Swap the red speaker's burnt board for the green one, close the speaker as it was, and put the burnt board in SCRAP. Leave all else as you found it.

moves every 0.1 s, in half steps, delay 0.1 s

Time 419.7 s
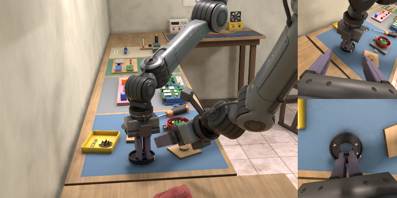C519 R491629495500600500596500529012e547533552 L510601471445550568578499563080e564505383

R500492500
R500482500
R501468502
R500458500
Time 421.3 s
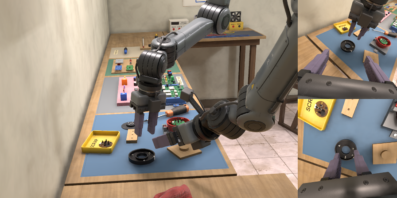C519 R493612506479598504579514560049e552537577 L510601471445550568578499563094e564505383

R514488559512442532500
R515488561512444530500 L497502503500498500500
R517490560514444529500e432436600 L486512520497490499500
R519490559514444529500e437434580 L471522537496482495500
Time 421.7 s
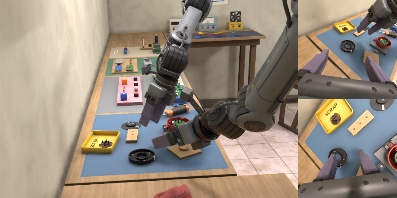C519 R496609521453588497536522591057e539526602 L507603473442551564574500567094e563506384

R521490560514444529500e450438565 L463530553495474493500
R521488558512444530500e458446546 L456534558494468491500
R522488556512444532500e461450532 L454536563494466490500
R520488557512444532500e482464531 L453536561492466490500
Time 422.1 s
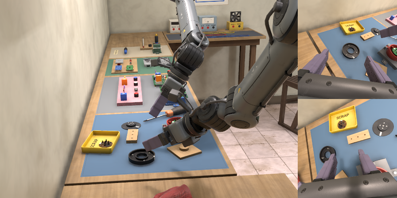C519 R500606532440578484496517598057e528513613 L499609484434556550559498580094e560518397

R519488555512444532500e520480546 L455536561493466492500
R520488552512448530500e546488557 L459536559493468492500
R519490542509458524500e546488551 L463532553494472491500
R514492529507468519500e534488536 L467524543495476493500
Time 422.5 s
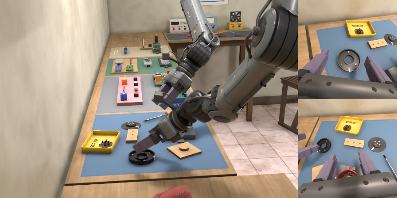C519 R504604543434567466457504590057e535509624 L489617497428563531539499592094e558529416

R508496514504482511500e520494518 L480512521497486497500
L496504506
hold
R499500496
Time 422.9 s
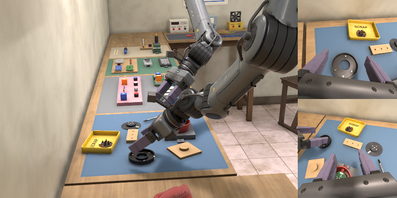C519 R505603545433564461450500587057e537508626 L487619500427564525533500595094e557531422

hold
hold
L502516499
L502532499499498498500
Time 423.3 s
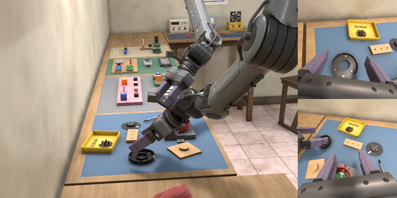C519 R504603545433564461450500587057e537508626 L487621500428564525533500595094e557532423

L503536501
L501532502
L500528500
L500520500
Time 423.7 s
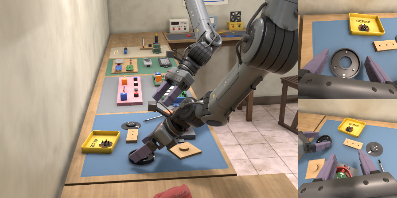C519 R505603545434564462450500587057e537508626 L487628500428565525532500595094e558533428

L500510500
hold
hold
hold
L500500500498498501486
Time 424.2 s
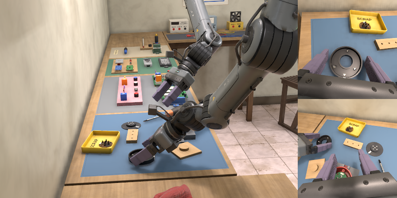C519 R505603545434564461450500587057e537508626 L487629500428565525532500595094e558534429

hold
L502500499500500500500
hold
hold
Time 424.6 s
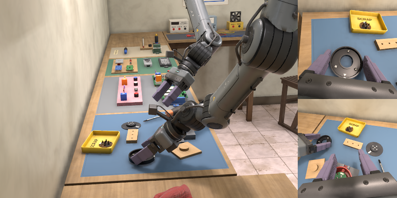C519 R505603545434564461450500587057e537508626 L487628500427565524531500595082e558534429

hold
L501496502
L500488500
L498476501497500499500
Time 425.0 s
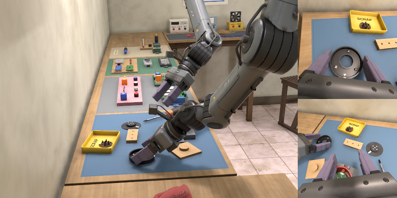C519 R505603545434564461450500587057e537508626 L488627500428565524531500595082e558534428

L498464501490500497500
L499462503483500496500
L501468502476500494500
L503474503473500491500
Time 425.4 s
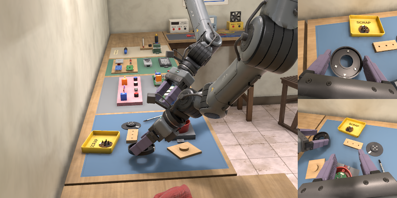C519 R505603545434564461450500587057e537508626 L488619500430570514532513594082e556532425

L501476504471500492500
L501476504471500492500
L501476504470500490500
L501476502468500491500
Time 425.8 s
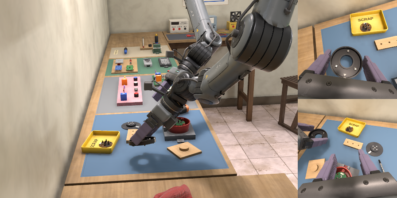C519 R505603545434564461450500587057e537508626 L488615501435576500533528590082e551531429

L501476502471500492500
L501482502478500494500
L500492500
hold
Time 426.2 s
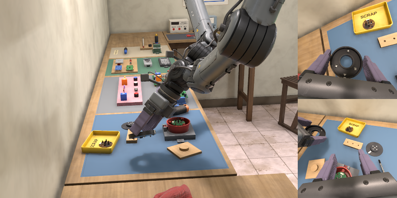C519 R505603545433564462450500587057e537508626 L488611501439578488535541584082e547530433

hold
hold
L523498498509492505500
L545496495517486511500
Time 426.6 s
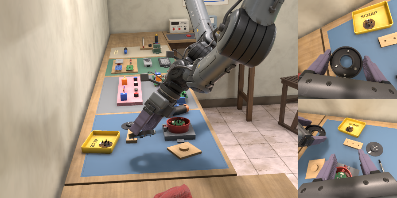C519 R504603545433564462450500587057e537508626 L490611501438577488532539586082e547530432

L562498493523482510500
L566496493526480511500
L568494493527478513500
L568494493527478513500e520512514
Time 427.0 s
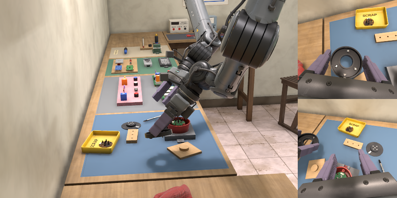C519 R505603545434564461450500587057e537508626 L506609499431572494514521597082e549530431

L568496493527480513500
L569496495525480514500e550524517
L561496496524480512500e573528512
L552496495520484512500e598526498
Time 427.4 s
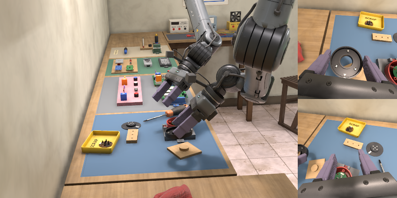C519 R505603545434564461450500587057e537508626 L519609499426567497500505600082e559535433

L529498493509490507500e573516495
L511500496503496503500e530506499
hold
hold
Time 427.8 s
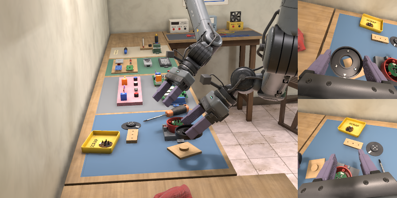C519 R504603545433564462450500587057e537508626 L522608498424565496495500600082e569537433

L500500500 B500499500
B497493500
B491481500
B485468500
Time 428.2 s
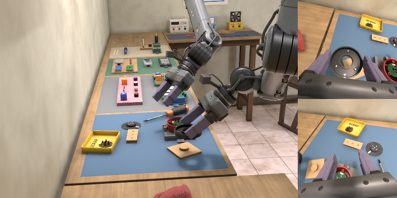C519 R506603550433564461450500587057e538508630 L524608503424565496495500600082e570537436

B480458500
B476451500
B475447500
B475447499
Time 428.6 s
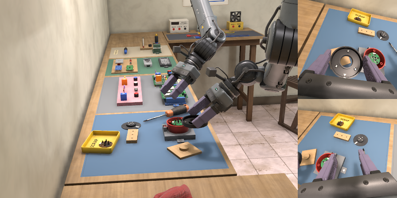C519 R514603570434564462450500587057e547508651 L532608523424565496495500600082e578537458

B477452499
B481461500
B487472500
B493484500
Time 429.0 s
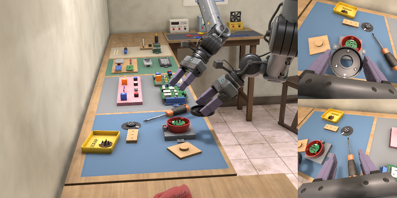C519 R522603590434564462450500587057e554508670 L540608543424565496495500600082e586537476

hold
hold
hold
hold
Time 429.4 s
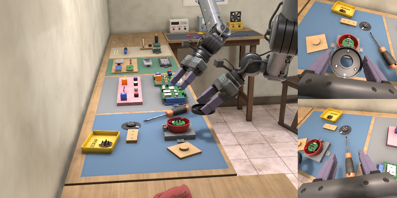C519 R522603589433564461450500587057e555508671 L540608542424565496495500600082e586537477

hold
hold
hold
L477500501e500498494
L454502499500502500500e497498488
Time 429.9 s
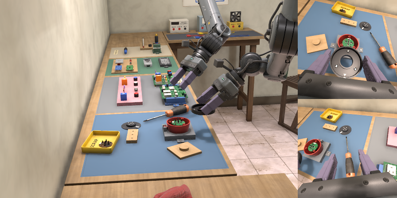C519 R522603590433564462450500587057e555508671 L539608543424565497496500600082e586537477

L441502497e486496486
L439502498500502500500
L438502501
L442506499500502500500
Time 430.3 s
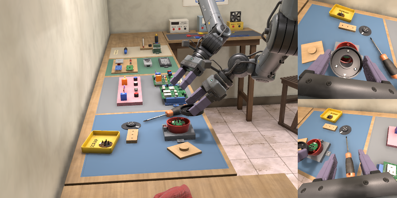C519 R522603590433564462450500587057e555508671 L526609542424565497497500600082e582536475

L457518500
L476528499
L490526502
L498516501
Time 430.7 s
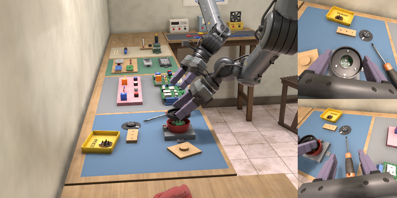C519 R522603590433564462450500587057e555508671 L518613542424565498497500600082e580536476

L500508500
hold
hold
hold
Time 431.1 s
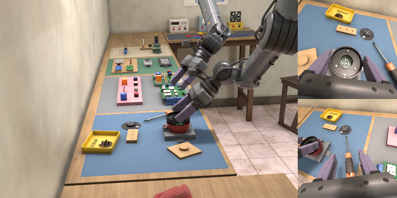C519 R522603590433564462450500587057e555508671 L518615542424565498497500600082e580536476

L501500497500502500500
L501502497
L500504500
L499504503
L501504502
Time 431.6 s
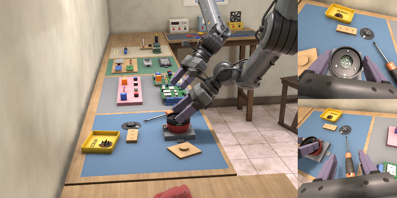C519 R522603590433564462450500587057e555508671 L518615542424565498498500600082e580536476

hold
L500502500
L500504500
hold
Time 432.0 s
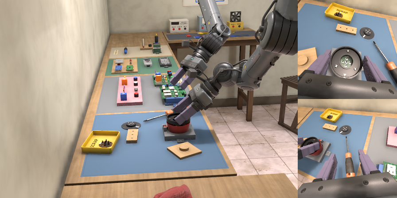C519 R522603590433564462450500587057e555508671 L518616542424565498498500600082e581536476

hold
hold
hold
L498500501502498499500
hold
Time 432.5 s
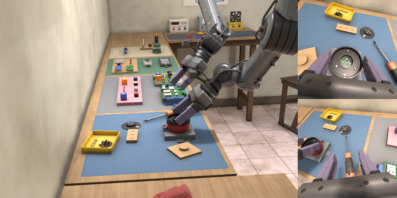C519 R522603590433564462450500587057e555508671 L518617542424565498497499600082e581536476

hold
L499502498
hold
hold
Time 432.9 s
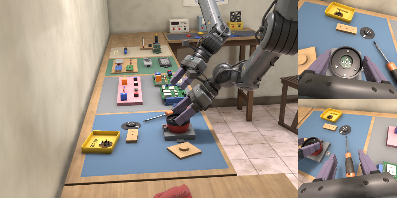C519 R522603590433564462450500587057e555508671 L518617542424565498497499600082e581536476

L502502499
hold
hold
hold
R499524498
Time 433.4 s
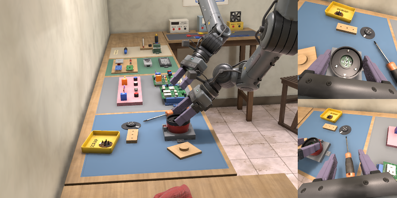C519 R522603590433564462450500587057e555508671 L518617542424565498497499600082e581536476

R500550494
R500570489500502500500
R499578492
R500576494
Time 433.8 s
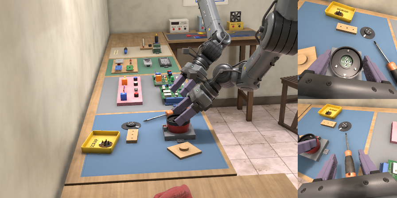C519 R522615588433564462451500587057e556516663 L518617542424565498497499600082e581536477

R501568497
R502550499
R501532502
R499516503
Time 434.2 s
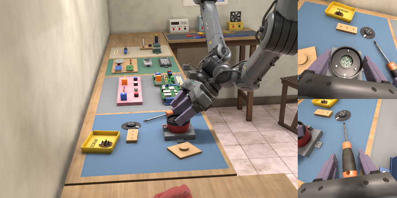C519 R522629588433564462451500587057e559523656 L518617542424565498497499600082e581536476

Re493500494
hold
hold
R502500499502500499468 L500500500500500500512
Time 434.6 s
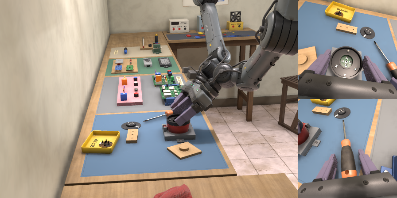C519 R522629588433564462451500587057e558523655 L518617542424565498497499600082e581536476

hold
hold
hold
hold
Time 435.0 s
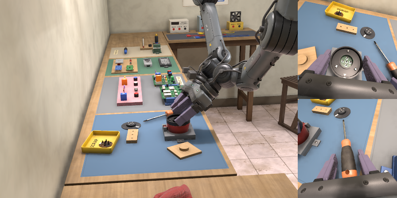C519 R522629588433564463451500587040e558523655 L518617542424565498497499600083e581536476

hold
R500498500 L503496501
R500484500 L513478501
R498464501 L525458499499502503500
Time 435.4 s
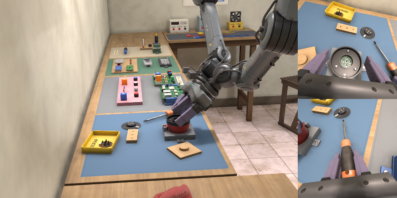C519 R522629588433565463451500587034e558522656 L519616542424565498497499600094e581536476

R499436496497500497500 L527444498497514508500
R499414492493500492500 L519438495495528515500
R495406476482498477500 L499446492494542524500
R493406460472494462500 L481460490494550528500e460462430
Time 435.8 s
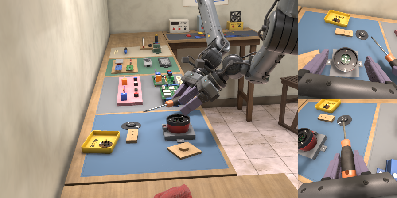C519 R522611585440568458451510587034e554511668 L523603541419557512517503599094e579532465

R491416450464494452500 L470470490494554528500e452454433
R494428446464494446500 L471474492492554529500e455452440
R495428438469494441500 L477478490492554529500
R491424428480494439500e437444486 L477478490494554528500
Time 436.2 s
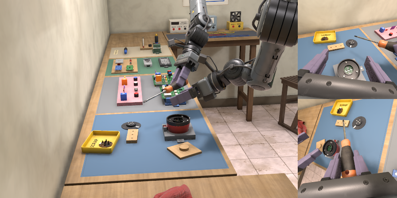C519 R521594573470573439459548578034e546495675 L518597539419541542552517584094e569522452

R486426420504494445500e408450450 L474478489494554528500
R481432417529492454500 L474478489491554527500
R480446426547492467500 L478478487491554527500
R479458440556492478500 L480480486494554528500
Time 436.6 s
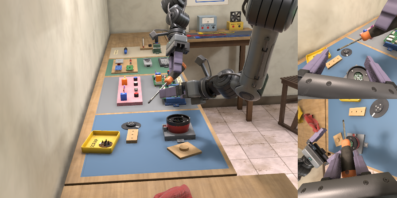C519 R518580558497585447472550582034e524485657 L513593537432530567573532560094e560512444

R482468453549492487500 L480482486494554528500e471462486
R487476466538494494500 L482480488491554527500e470462490
R493488483522496496500 L485482489492550524500e465466499
L487486490495540521500e466474507
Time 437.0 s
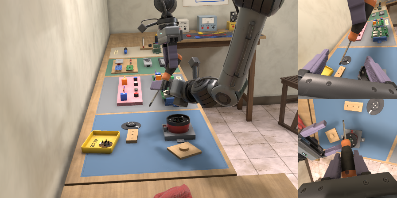C519 R515574549507597477470524592034e512478632 L509588534458523588582552525094e553504442

L495492498498524511500
hold
L500500500
hold
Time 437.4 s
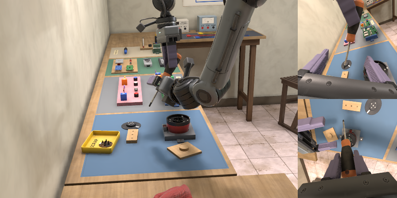C519 R515574549508597479470523593034e512478632 L508587533470522593581558512094e550502443

L499500503500500500460
L496504517500500500460
L492508533500500500460
L488510546
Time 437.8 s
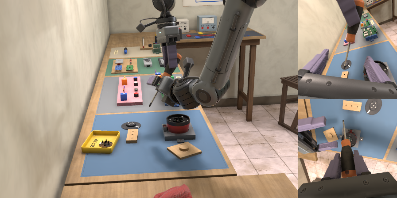C519 R515574549508597479470523593034e512478632 L507588536470522593581558512086e549503446

L488508546500500500460
L490506536500500500460
L492506524498498501473
L497504514
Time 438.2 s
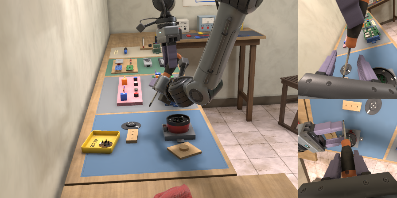C519 R515574549508597479470523593034e512478632 L504589544470522593580558512041e548506451

hold
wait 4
L500500500500500500470
hold
hold
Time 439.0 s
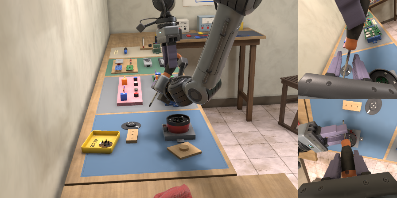C519 R515574549508597479470523593034e512478632 L504590545470523593580558512030e548506451

hold
hold
hold
hold
